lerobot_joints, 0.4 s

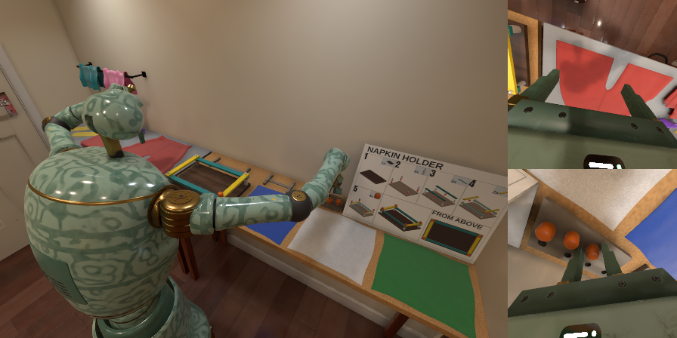R joints 97 58 -74 53 123 -105 -19, 624 -517 32, 12 13 -98, -73 69 0, 33. L joints 125 74 -81 118 164 -143 104, 432 355 190, 0 0 -100, 0 100 0, 110. Torso joints 172. Base. Camera -167 -610 687, 73 39 -57, 47 -88 0
{"right_j1.pos": 97.4, "right_j2.pos": 57.5, "right_j3.pos": -74.0, "right_j4.pos": 53.2, "right_j5.pos": 122.6, "right_j6.pos": -105.0, "right_j7.pos": -18.7, "right_grip.pos": 30, "left_j1.pos": 125.2, "left_j2.pos": 73.8, "left_j3.pos": -81.3, "left_j4.pos": 117.7, "left_j5.pos": 164.1, "left_j6.pos": -143.3, "left_j7.pos": 104.0, "left_grip.pos": 100, "t1.pos": 172.5, "forward.pos": 0.0, "left.pos": 0.0, "turn_left.pos": 0.0}

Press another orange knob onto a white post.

{"right_j1.pos": 97.1, "right_j2.pos": 57.8, "right_j3.pos": -74.0, "right_j4.pos": 54.0, "right_j5.pos": 122.0, "right_j6.pos": -104.3, "right_j7.pos": -18.5, "right_grip.pos": 0, "left_j1.pos": 125.2, "left_j2.pos": 73.8, "left_j3.pos": -81.3, "left_j4.pos": 117.7, "left_j5.pos": 164.0, "left_j6.pos": -143.2, "left_j7.pos": 104.0, "left_grip.pos": 100, "t1.pos": 172.5, "forward.pos": 0.0, "left.pos": 0.0, "turn_left.pos": 0.0}
